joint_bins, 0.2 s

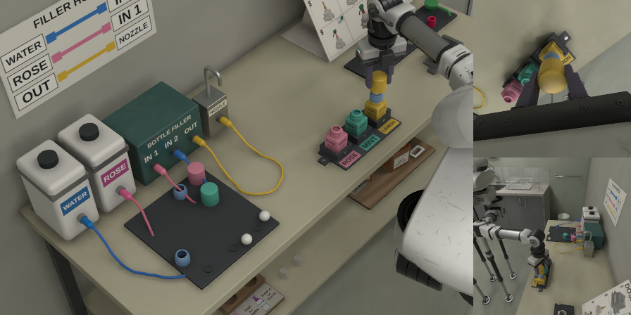R joints 92 99 -87 66 -82 96 -161, 568 -542 137, 1 1 -100, -70 -71 -1, 40. Torso joints 631. Base. Camera 32 884 1426, 40 -58 -72, -86 -51 -7

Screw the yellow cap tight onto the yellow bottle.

127 126 127 127 127 126 128 71 128 128 128 128
